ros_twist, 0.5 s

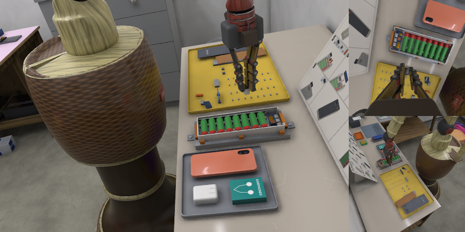R 459 -83 861, 0 1 -100, -93 -37 0, 12. Camera 435 -822 1314, -20 79 -58, 98 11 -19

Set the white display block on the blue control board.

twist: {linear: {x: 0.098, y: -0.115, z: -0.029}, angular: {x: 0.01, y: 0.00, z: -0.49}}
gripper: {position: 0.004}
